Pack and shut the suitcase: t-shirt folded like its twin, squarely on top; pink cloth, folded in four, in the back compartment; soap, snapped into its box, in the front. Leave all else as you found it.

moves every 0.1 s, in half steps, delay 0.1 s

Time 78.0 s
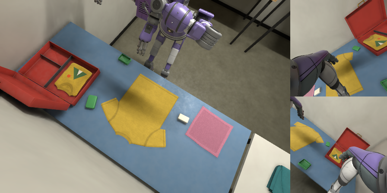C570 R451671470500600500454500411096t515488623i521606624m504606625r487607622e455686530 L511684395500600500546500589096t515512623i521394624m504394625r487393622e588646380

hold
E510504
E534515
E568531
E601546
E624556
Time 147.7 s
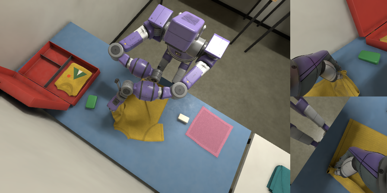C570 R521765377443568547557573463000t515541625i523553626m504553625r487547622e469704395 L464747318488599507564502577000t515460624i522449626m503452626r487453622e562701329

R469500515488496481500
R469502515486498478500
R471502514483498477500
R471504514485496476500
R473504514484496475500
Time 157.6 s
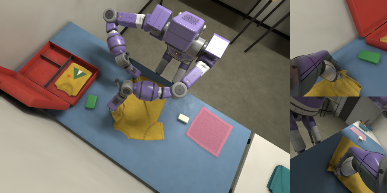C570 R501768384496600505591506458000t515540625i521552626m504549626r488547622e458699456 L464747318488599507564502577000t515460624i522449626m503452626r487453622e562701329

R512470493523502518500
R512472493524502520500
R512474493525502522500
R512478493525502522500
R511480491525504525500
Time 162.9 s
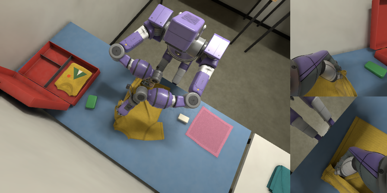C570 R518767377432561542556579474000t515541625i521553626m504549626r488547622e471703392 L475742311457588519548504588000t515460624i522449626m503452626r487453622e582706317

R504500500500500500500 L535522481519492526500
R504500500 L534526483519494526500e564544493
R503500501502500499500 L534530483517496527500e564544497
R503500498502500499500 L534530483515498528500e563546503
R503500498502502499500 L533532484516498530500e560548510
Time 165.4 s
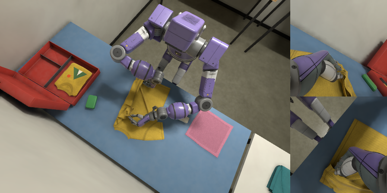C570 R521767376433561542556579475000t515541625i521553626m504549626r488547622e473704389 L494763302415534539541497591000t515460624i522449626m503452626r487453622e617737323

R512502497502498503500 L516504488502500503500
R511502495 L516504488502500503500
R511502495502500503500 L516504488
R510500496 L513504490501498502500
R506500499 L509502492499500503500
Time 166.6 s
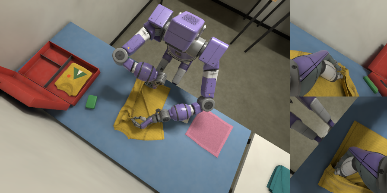C570 R524768375431559543554581476000t515541625i521553626m504549626r488547622e476705385 L498763299413531539540497592000t515460624i522449626m503452626r487453622e620736323

R516502492 L517502489502500499500
R516502492 L515502490
L510502494
R503500498
hold
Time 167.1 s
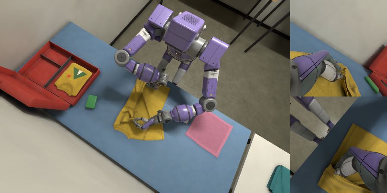C570 R527768374431559542554581476000t515541625i521553626m504549626r488547622e479706383 L502764297413531539540496592000t515460624i522449626m503452626r487453622e623734322

hold
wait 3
R500498500t502522490i499487494m501494496r500502500 L507500496501500502500t505465482i496522490m502510494r500498500
R502496499501502502500t501508496i499498498m500503499r499508500 L515500493t502484492i498506496m501497497r500492500
R505492497t500492499i500511500m500513500r500517500 L524500490499500498500t500508499i499488500m501485500r499483500
R508490495t500486500i499513500r500514500 L528500488498500497500t500516500i499483500m500482500r500481500
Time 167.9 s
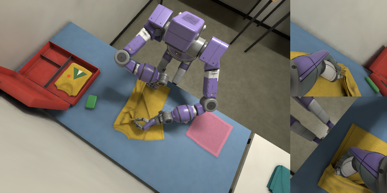C570 R527767373431558543553581476000t515542624i522554626m504551625r487552622e479706383 L504764296413530539540496592000t515459624i522447626m504449625r487448622e624734321

R511486495499500498500t500483500i500513499m500515500r501508499e506488491 L533498484497500495500t501520501i499481499m500484500
R513484494498500497500t500490500i500506499m500508499r500506500 L534496483495500492500t500513501i499489499m500490500r501492500
R515476490496500493500t500497500m500504500 L539488483493500485500t500504500i500497499m500496500
R518472487493502488500i500499500 L542482483492500479500i500502500
R515464483489506486500 L550472483489500474500
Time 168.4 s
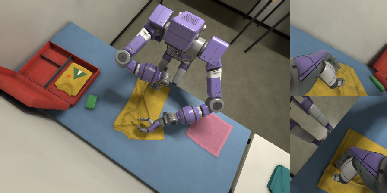C570 R531763371433561542556579474025t515527624i521567625m504567625r487566622e480703381 L513763292416540537539497592032t515477624i521429625m504431625r488430622e630728319

R510462482487510482500 L555466482486502471500e537410472
R503456479485512479500 L561456481484502467500e538396474
R498454478483512477500 L567452479485500465500e539394483
R490456480486514478500 L572452483485500465500
R484456482485514476500 L575450481484500463500
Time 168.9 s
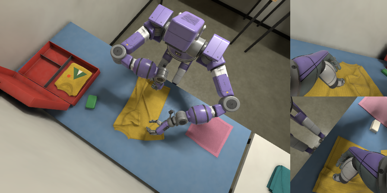C570 R533753366449577538565564459024t515527624i521566625m504567626r487567622e475699386 L528754287430565531539497592031t515476624i521431625m504431625r488430622e640706313

R478462483485516476500 L575456484484502463500
R470464486486514478500 L573456488484502463500
R468468490487514480500 L572460490485502465500
R468474494487514482500 L564466493487500468500
R471480495488512484500 L555474494489500471500
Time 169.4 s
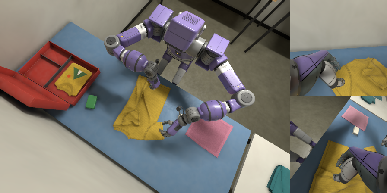C570 R527744363470589533570545444024t515527624i521566625m504567626r487567622e465697400 L548744283454587520538498592031t515476624i521431625m504431625r488430622e651690316

R471482495489510486500 L546480495489500474500e514474508
R479488497493508488500e485498540 L533488496492502479500e508482502
R486494500495506492500 L521492496493500485500e504490502
R493496500497502495500 L511496498497500492500
hold
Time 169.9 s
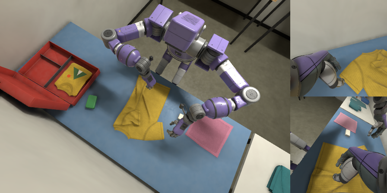C570 R522741362482594528569532435024t515527624i521566625m504567626r487567622e459697412 L558740282471595513538499593031t515476624i521431625m504431625r488430622e655686318

hold
hold
B500498501
B501493504
B503486509
B505478513
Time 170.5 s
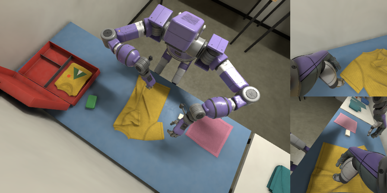C570 R521741362482594527570532436024t515527624i521566625m504567626r487567622e458697413 L558740282471595513537499593031t515476624i521431625m504431625r488430622e654685319

B507472517
B508468519
B508465521
B508465521
B508467520
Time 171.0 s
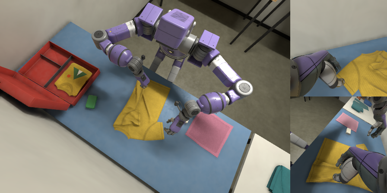C570 R510741363480594526574532440024t515527624i521566625m504567626r487567622e446697410 L553740285470595511531498595031t515476624i521431625m504431625r488430622e647686327

B507471517
B505477514
R502500499 B504484510
B502491506
hold
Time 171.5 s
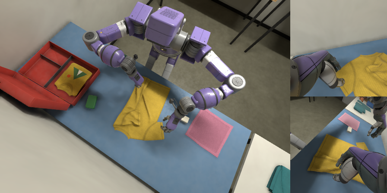C570 R501741363479595525577532444024t515527624i521566625m504567626r487567622e433697406 L547740288470595510526499596031t515476624i521431625m504431625r488430622e639686336

hold
hold
hold
hold
R504500498t500501500m500499500r500499500 L499500498500502500500t500499500i500501500m500501500r500501500
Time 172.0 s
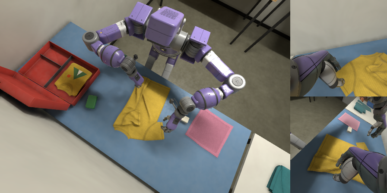C570 R501741363479594525577532444024t515527624i521566625m504567626r487567622e433697406 L548740288470595510526498597031t515476624i521431625m504431625r488430622e638686336

R510500498 L501500497499506498500t500496500i500502500
R514500498499500498500 L502500495497508499500t500499500i500501500
R519500498 L501500493497510499500t500495499i500502499m500502499
R522500496498498496500i500499500 L501500493497512499500t500501500i500499500m500501500
R526500495 L501500493495516498500m500499500
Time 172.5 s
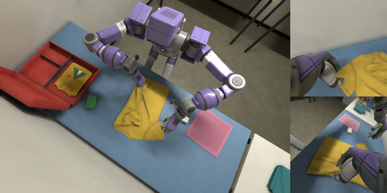C570 R505741362480595525577531444023t515528624i521566625m504566626r487566622e434697404 L548740287471595510532499595025t515473624i521433625m504432625r488431622e638686336

R531502495498498496500 L502502490495518498500m500499501
R532502494498498496500 L501504488495518498500
R537504494497498495500 L501504488495520498500
R539504493497500495500 L500504487494524496500
R541504494497500495500 L500504487494524496500
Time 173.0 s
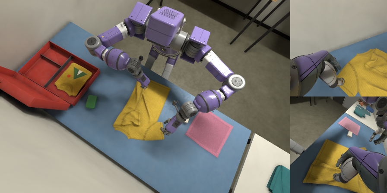C570 R513741361483596523579527445022t515528624i521565625m504566626r487566622e437699398 L548741284475596510547503588028t515474624i521432625m504431626r488431622e638686336

R541504494497498495500 L500506487492524497500
R541506494497498495500 L501508488492524497500
R541506494497498495500 L501508488492524497500
R540506495497498495500 L501508488494524496500
R538508496497500495500e519504478 L501508488494524496500
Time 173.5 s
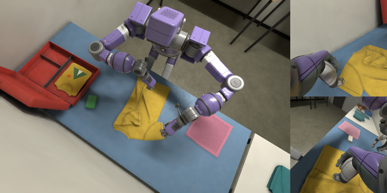C570 R524743359487597521581523446022t515528624i521565625m504566626r487566622e442701392 L549743281480598509565507575028t515475624i521432625m504431626r488431622e637687335

R538508496497500495500 L501510488494524496500
R540508495497498495500 L499512489492524497500e487500491
R538508496497498495500 L499512489492526497500
R536510497497498495500 L499510489494526496500
R537512498497498495500 L500512491494526496500
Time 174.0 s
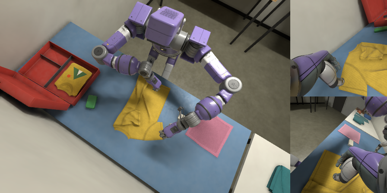C570 R534745358491598519582518446022t515528624i521565625m504566626r487566622e447703386 L549745278485599507581508559028t515475624i521432625m504432626r488431622e634688333

R536512497497498495500 L500512491494528496500
R537512498496496495500 L500514491494530496500
R534512497496496495500 L499514489494530496500
R535512499496496495500 L498514490494530496500
R533512500496496495500 L498514492494530496500
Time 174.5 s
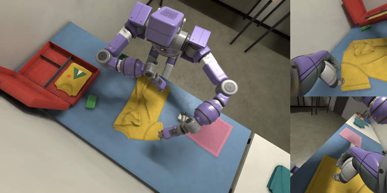C570 R543748357494599516585513448022t515528624i521565625m504566626r487566622e453707382 L549749276490599505593508536028t515475624i521432625m504432626r488431622e630691331

R533512500494496496500 L498514492494532496500
R533512500494496496500 L500516491494534496500
R533514500493494494500 L498516492497536497500
R533514500491494495500 L498516492496536495500
R533518500492494497500 L498516490496536495500
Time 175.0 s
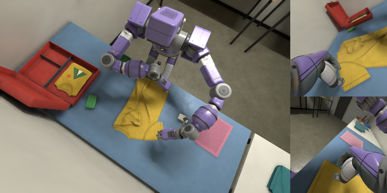C570 R552751357498599510587507452022t515528624i521565625m504566626r487566622e458711379 L549752273493600503600506507028t515475624i521432625m504432626r488431622e623695327

R534520502492494497500 L498520490496536495500e453506484
R534524502492494497500 L496522491496536495500
R535526504492494497500 L496524491497534495500
R531530505493494499500 L497526493498530496500
R528530503495494498500 L497528495498524496500
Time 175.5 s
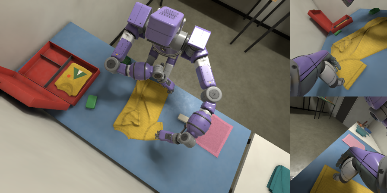C570 R561757357499600503590502456022t515528624i521565625m504566626r487566622e464716376 L548758271498600501597502476028t515475624i521432625m504432626r488431622e610698323

R523532502495496498500 L500528496498520496500
R517530503e512514501 L500528496498514496500
R510530502497498499500 L499528498499508498500
R507528501 L500526500499506498500
R504528500 L500526500
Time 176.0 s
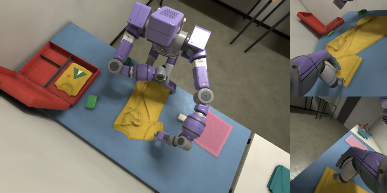C570 R565765358500600500591500459022t515528624i521565625m504566626r487566622e468720376 L548765270500600500593500463028t515475624i521432625m504432626r488431622e600702322

R503524501 L500524500
R501522502 L500522500
R500516500 L499516498
R500508500 L499510498
R500504500 L500504500
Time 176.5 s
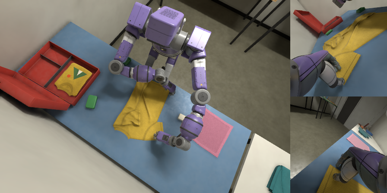C570 R566770358500600500591500459022t515528624i521565625m504566626r487566622e469724378 L548770270500600500592500462028t515475624i521432625m504432626r488431622e597705322

hold
R500500500
L500500500
R500502500 L500502500
R500504500 L500506500
R500508500 L500508500
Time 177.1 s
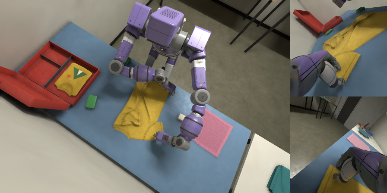C570 R566771358500600500591500459022t515528624i521565625m504566626r487566622e469724378 L548771270500600500592500462028t515475624i521431625m504432626r488431622e597706322

R500508500 L500508500
R500508500 L500508500
L500508500500500500500
Lt500500501m500499500
hold
Rt500501500
L502508499t499500500i500499501
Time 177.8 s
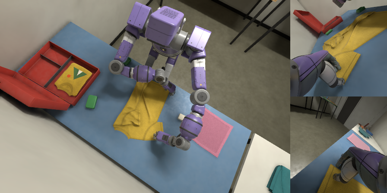C570 R566771358500600500591500459023t515528624i521565625m504566626r487566622e469725378 L548771270500600500592500462028t515475625i521432625m504432625r488431622e596706322

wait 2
Rt500503500i500498500m500496499r500497500 Lt500497500i500503500m500502500r500503500
R497506499t500505500i500496500m500494499r500494500 L498508501t500495500i500506500m500504500r500506500
R496506500m500495500 L496508502m500504500
R496506500t500505500i500496500m500496500r500494500 L496508502t500494500i500506500m500505500r500506500
R496506502t500505500i500496500m500496500r500494500 L498508501t500495500i500506500m500504501r500506500
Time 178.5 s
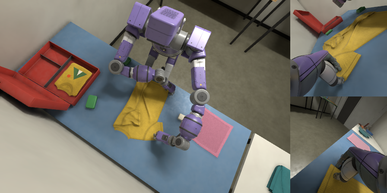C570 R565771358500600500591500459015t515531625i521562625m504561625r487560622e469725378 L547771270500600500592500462020t515471625i521437626m504436625r488437622e596706322

R496506502t500505500i500496500m500495500r500494500 L496508502t500495500i500506500m500504501r500506500
R496506500t500506500i500496500m500495500r500494500 L496506502t500494500i500507500m500505500r500506500
R496506500t501506500i500496500m500495500r500494500 L496508502t500494500i500507500m500506500r500506500
R496506500t500506499i500496500m500495500r500494500 L496508502t500494499i500507499m500506499r500506500
R494506501t500507499i500495500m500495500r500495499 L496508502t500493499i500508498m500506499r500506500
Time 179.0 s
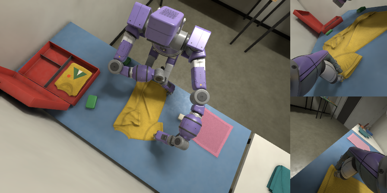C570 R565771359500600500591500459003t515537625i521556625m504554625r487551622e468725379 L546771271500600500592500462005t515464625i521445626m504443626r488446622e596706322

Rt500507500i500495500m500495500 L496508502t500494499i500507498m500505499r500506499
Ri500494500m500494500 Lt500496500m500504500
R498508501t500502499i500493498r500499500 Lt500499500m500504501
Rt501509497i499494498m501495498 Lt500499499m500505500r500501500
R496508502t502520493i499490496m501493495 Lt500492498i499503499m500501499
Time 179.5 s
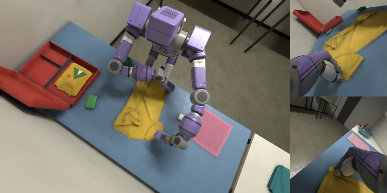C570 R564771359501600499591499459000t515536626i522550626m503551627r487547621e467725379 L545771271500600500592500462000t515463625i521450626m504449626r488452621e596706322

Rt503530490i498488495m501491495 Lt501483495i499508497m500502498
Rt503532488i498486494m501489494 Lt502475491i499512495m500504497
Lt503473489i498515494m501506497
hold
hold
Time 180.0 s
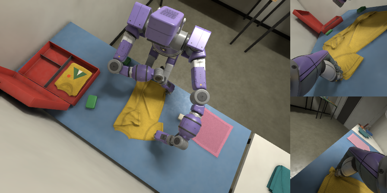C570 R564771359501600500591499459000t513538626i517550625m503551627r487547621e467725379 L545771271500600500592500462000t514460625i519449626m504449625r488453621e596706322

Lt504474489m500507496
hold
hold
hold
Li503517493
hold
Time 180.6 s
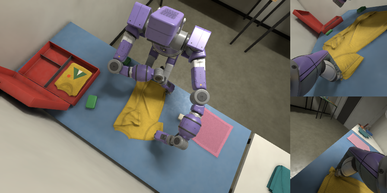C570 R564771359501600500591499459000t513538626i518550625m503551627r487547621e467725379 L545771271500600500592500462000t514460625i517448626m504455622r488453621e596706322

R497504497 L501500502
R497502497502500499500 L499494503497500497500
R495498498503500497500 L496484502494500496500
R494492501502500495500 L493474503493500494500m500501500
R492486502503500492500 L488466508491500495500
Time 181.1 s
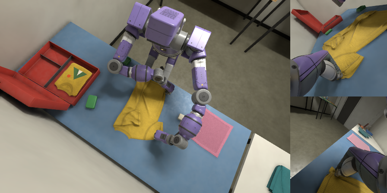C570 R564771359501600501591499459000t513538626i518550625m503549626r487547621e467725379 L545770271501600498592498462000t517456624i516445627m504455622r488453621e599705322

R492482502504500489500m501492496 L484458508489500494500
R492482502504500489500 L482456508488500492500
R490482502504500489500 L478456510488500492500
R488484503504500489500 L477460513490500492500
R488484503506500489500 L477460513490500492500
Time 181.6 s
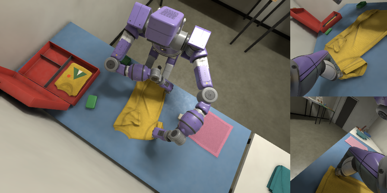C570 R562767359510599504591493459000t512541625i518548624m503546625r487547621e462724382 L541759273507599488592488462000t517455624i516445627m504455622r488453621e605698322

R486486504506498489500 L473460513490502492500e497466497
R486486504506498489500 L471462513490502493500
R485488505503498488500 L467464515490502493500
R485486505503500488500 L464466517489502494500
R484490508503498488500 L462472518488502492500
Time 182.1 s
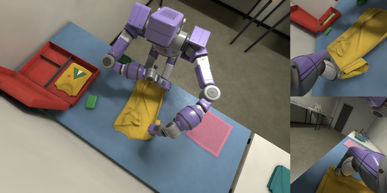C570 R559763360520598508590485459000t512541625i518548624m503546625r487547621e455723387 L534749276514597479590479463000t518455623i516445627m504455622r488453621e604690321

R482490508503498488500 L462476518490502492500
R481492507502498486500 L460480518490502492500
R481492507502498486500 L458482519488502492500
R479494507502498486500 L459484521488504492500e469472499
R479494507503498488500 L457486522487504491500e465472501
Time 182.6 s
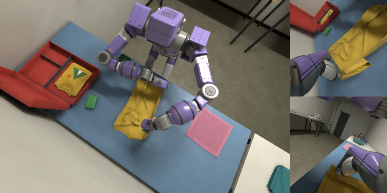C570 R555760362531595510588475460000t512541625i518548624m503546625r487547621e449723393 L524743280520593468588469464000t518455623i516445627m504455622r488453621e598685320

R479496507501498488500 L460488518488504492500
R484498508500500491500 L466496516490502493500
R487498506501500493500 L475496512494502496500
R491498504502498495500t503502499i503502501m501504501r500504500 L481498511497502497500
L489498505497500499500
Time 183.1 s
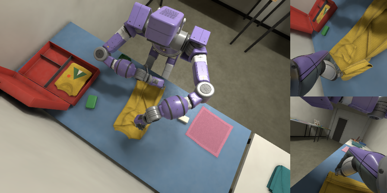C570 R550759364540591511586468461000t512541625i518548624m503546625r487547621e444723400 L515741285525588459585460465000t518454623i516445627m504455622r488453621e590681321

R498500501499500498500 L495500503
Rt501505498i501499499m500501499
R500500500t501505499m500501500
Ri500498499
Rt501506498i499497499m500499500
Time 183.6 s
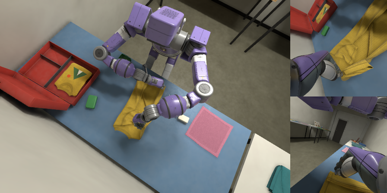C570 R550759365541590512586466461000t514541625i521551625m504550625r487551621e443723401 L514740285525587458585459466000t518454623i516445627m504455622r488453621e589681321

hold
Rt501505498m500499499
Ri500497499
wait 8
Rt501505498i500498499
hold
hold
hold
L493502503499500498500
L485502507497502497500
L476504511495502494500
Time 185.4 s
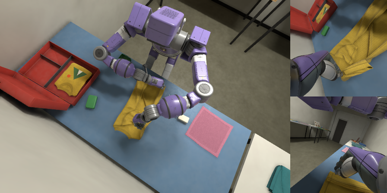C570 R550758365541590512586466461000t514542624i521552625m504550625r487551621e443723401 L514741285525587458585459466000t518454623i516445627m504455622r488453621e588681321

L469506514492502493500
L465510514492502493500
L463512515490504493500
L463516515490504493500e457496507
L464516517490504493500
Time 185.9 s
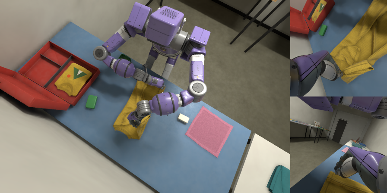C570 R550759365541590512586466461000t514542624i521552625m504550625r487551621e443723401 L506742288529583452581452467000t518454623i516445627m504455622r488453621e580680321

L466516516491504491500
L467518515491504491500
L466520513491502491500
L467524515490502492500
L469526514490504492500
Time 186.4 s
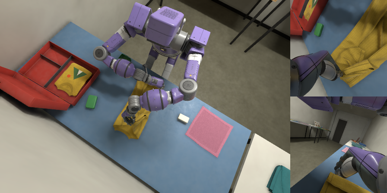C570 R550758364541590512586466461000t514542624i521552625m504550625r487551621e443723401 L497747292534576445576444468000t518454623i516445627m504455622r488453621e568681324

Rt500504499 L475524512492504493500
L479518507493502494500
L485514507496502495500
L493510503
L498504501
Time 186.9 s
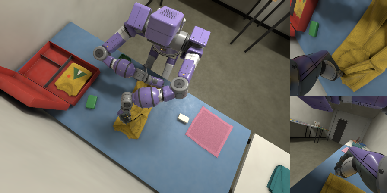C570 R550758364541590512586466461000t514542624i521551625m504550625r487551621e443723401 L491752295537570439572437471000t518454623i516445627m504455622r488453621e559684327

hold
hold
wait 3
R501502497500500504500t501504499i500498500r500501500 L496502502497500499500
R503504497498502510500t501500499i500502500m500502500r500503500 L491506504
R506508493496502515500t500495500i500505500m500505501r500505500 L485512507497502497500
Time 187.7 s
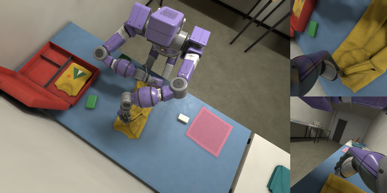C570 R550759364540591511586467461000t514542624i522552626m504550625r487551621e443723401 L491752295537570438571436471000t518454623i516445627m504455622r488453621e558684327

R507510492496504520500t500494500i500506500m500506501r500505500e514488469 L482516508494504496500
R507512492495504522500i500504500 L480518509493504494500
R507514492493504523500t500498500m500502500 L482520508493502494500
R506516493493504523500 L483520510493502494500
R506516493494504520500 L483520510494504496500
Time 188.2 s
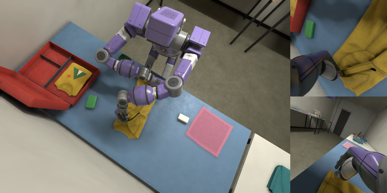C570 R551762362524597507589480460005t514536624i522557626m504556626r487556621e447721394 L486756297538565434568432473000t518454623i516445627m504455622r488453621e552687330

R506516495496502520500t501501500i499499500 L483520510494504496500
R506518495495500518500 L485522509496504495500e482524513
R505520496495500518500 L486524509496502495500e482530513
R503522497497500517500 L486524509497502497500e484530512
R503518497498500514500 L490520507497502497500e487524510
